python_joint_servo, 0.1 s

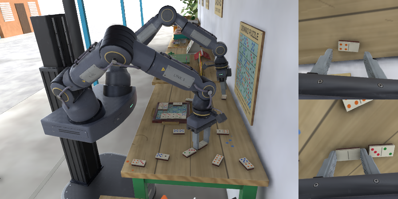R joints 4 58 19 78 -44 57 -113, 561 -131 18, -1 0 -100, -54 -84 0, 46. L joints 7 50 -11 70 -11 48 -9, 611 335 51, 15 0 -99, 2 100 0, 61. Torso joints 396. Base. Camera 660 -826 518, -36 84 -41, 93 36 -8
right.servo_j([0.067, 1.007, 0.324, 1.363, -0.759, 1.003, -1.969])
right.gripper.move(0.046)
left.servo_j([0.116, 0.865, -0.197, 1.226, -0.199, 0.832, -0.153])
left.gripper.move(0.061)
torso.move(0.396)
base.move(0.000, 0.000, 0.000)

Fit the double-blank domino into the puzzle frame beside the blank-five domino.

right.servo_j([0.064, 0.997, 0.328, 1.362, -0.754, 1.016, -1.971])
right.gripper.move(0.036)
